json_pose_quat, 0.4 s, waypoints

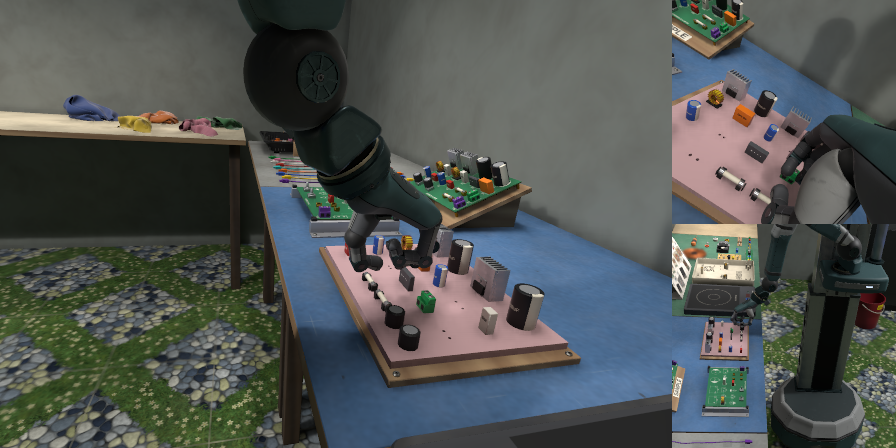R 229 -475 856, 23 -3 -97, 0 -100 3, 5, tips 18 33 106, 18 61 108, 6 43 74. Base. Camera -134 -318 1044, 92 -23 -33, -22 -97 8
{"arm": {"position": [0.229, -0.475, 0.856], "rotation": [0.013, 0.993, 0.004, 0.116], "gripper": 0.005, "thumb": [0.018, 0.033, 0.106], "index": [0.018, 0.061, 0.108], "middle": [0.006, 0.043, 0.074]}, "base": [0.000, 0.000, 0.000]}

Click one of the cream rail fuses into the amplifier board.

{"arm": {"position": [0.230, -0.474, 0.817], "rotation": [0.014, 0.993, 0.003, 0.116], "thumb": [0.018, 0.032, 0.106]}}
